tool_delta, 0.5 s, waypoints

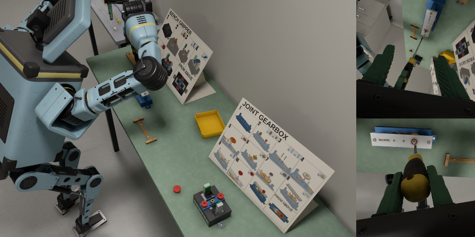R -175 906 1214, 0 100 1, 69 1 -73, 32. L -290 896 1490, 11 67 -73, 90 24 36, 58. Base. Camera 1184, 0 74 68, 100 0 0

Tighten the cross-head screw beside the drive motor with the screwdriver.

R509464501499501403468 L500500500 B500500500
